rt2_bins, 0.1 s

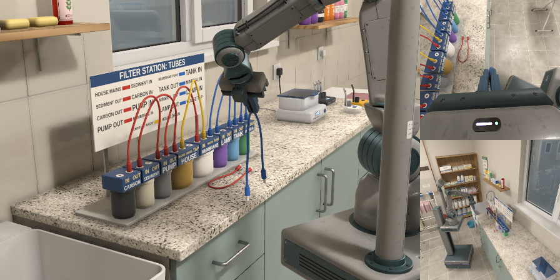R 431 101 1213, 34 -56 -75, -85 -52 0, 5. Base. Camera -744 963 1523, 82 -51 -26, -53 -85 -2

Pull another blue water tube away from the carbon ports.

0 128 128 128 128 128 128 255 130 128 128
